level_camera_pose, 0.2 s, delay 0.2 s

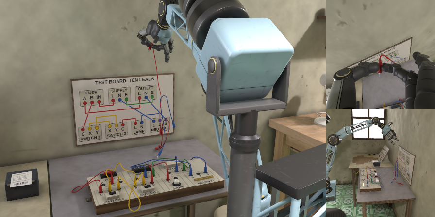R -58 127 1526, -32 58 75, 91 42 7, 4, tips 0 -16 158, 30 95 176, 0 12 160, -30 95 176. Camera 1519, 0 27 96, 100 0 0
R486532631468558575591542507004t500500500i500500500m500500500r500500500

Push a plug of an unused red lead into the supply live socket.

R466528623458553574586550514000t500510494i500501500m500485491
